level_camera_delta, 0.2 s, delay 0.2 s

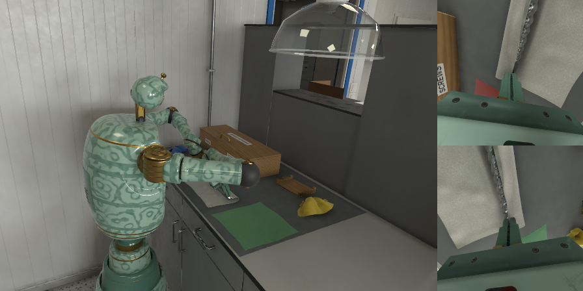R 75 702 1276, 37 91 20, 80 -42 44, 2. L -27 702 1471, 38 90 20, -79 43 -44, 2. Base. Camera 1644, 2 34 94, 100 -5 0

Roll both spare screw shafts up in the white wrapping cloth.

R499500500500500500515 L500501499500500500515 B500500500
